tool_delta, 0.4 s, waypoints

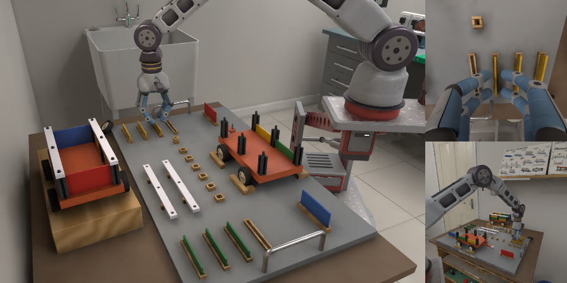R -176 479 1021, 0 100 0, -91 0 -42, 16, tips 18 -16 146, 18 16 146, -18 16 146, -18 -15 146. Base. Camera 546, 0 48 87, 100 -1 0

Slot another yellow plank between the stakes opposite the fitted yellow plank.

R500499525500500500491t500505500i500495500m500496500r500504500 B500500500
